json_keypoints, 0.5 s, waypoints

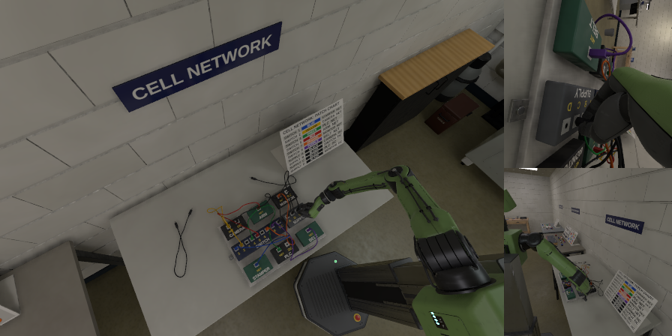R 240 -484 912, 67 -41 -63, 48 88 -6, 0, tips 15 37 124, 16 57 126, 7 45 63, -10 43 55. Base. Camera 586 -242 2116, -13 -40 -91, -97 26 2
{"arm": {"points": [159.9, -435.0, 986.9, 235.0, -492.6, 912.4, 244.5, -475.0, 911.1], "thumb": [14.7, 37.0, 123.7], "index": [15.8, 57.3, 125.9], "middle": [6.9, 45.4, 63.1], "ring": [-9.9, 43.3, 55.3]}, "base": [0.0, 0.0, 0.000]}

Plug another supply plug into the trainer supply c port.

{"arm": {"points": [160.4, -436.6, 988.6, 234.7, -493.0, 912.5, 244.0, -475.3, 911.1], "thumb": [19.3, 69.1, 107.7], "index": [22.9, 22.5, 105.9], "middle": [6.9, 45.4, 63.0]}, "base": [0.0, 0.0, -0.001]}
